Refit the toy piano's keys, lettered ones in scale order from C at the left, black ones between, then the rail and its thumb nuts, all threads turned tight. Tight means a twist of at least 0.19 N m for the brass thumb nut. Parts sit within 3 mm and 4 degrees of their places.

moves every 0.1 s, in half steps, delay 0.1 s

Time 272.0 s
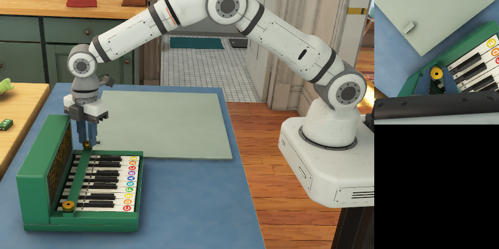C528 R440656512500600500587500451024e524559523

R500500498498590498500
R500500498498546500500
hold
hold
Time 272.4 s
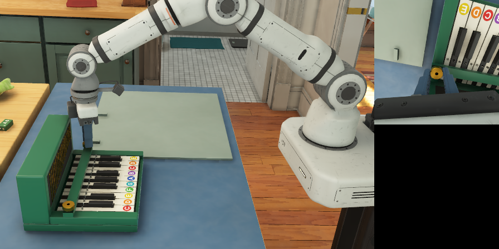C528 R440656512500600500533500406024e524559523

hold
R500500498500500500510
hold
hold
hold
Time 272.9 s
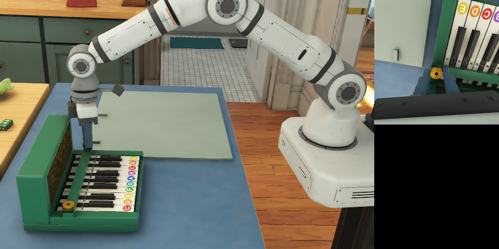C528 R440656512500600500532500405030e524559523

hold
hold
R500498502500474500500
R500498502500430500500
R500498500500398500500
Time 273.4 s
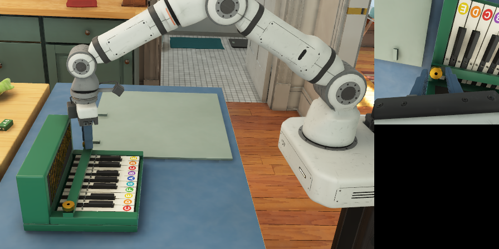C528 R440656512500600500538500408034e524559523

R500500500498386500500
R500500500498384502500
R502500502500384502500
R502498500500384502500
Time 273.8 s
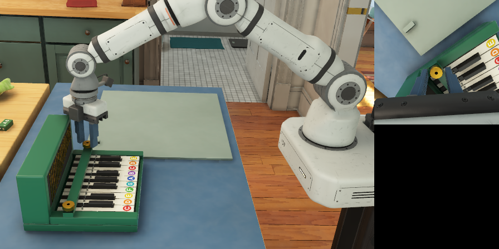C528 R440656512500600500593500462034e523560523

R500500498500384500500
R500500500500384500500
R500500500500384500500
R500498500500384502500
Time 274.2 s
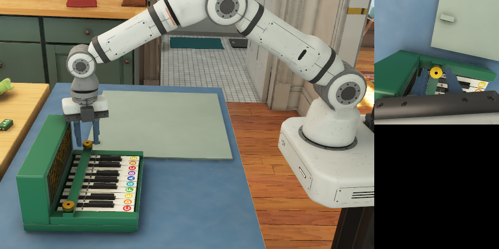C528 R440656512500600500590500544034e523560523

R500500500500384502500
R500500500500384500500
R502500500500384500500
R500498500500384500500
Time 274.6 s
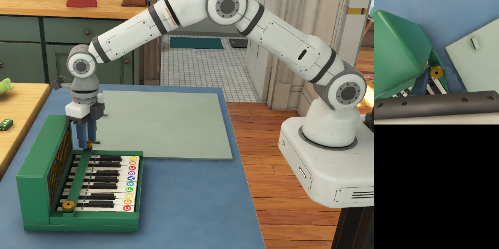C528 R440656512500600500526500597034e523560523

R500498502500386502500
R500500500500386502500
R502500500500384500500
R502498500500384500500
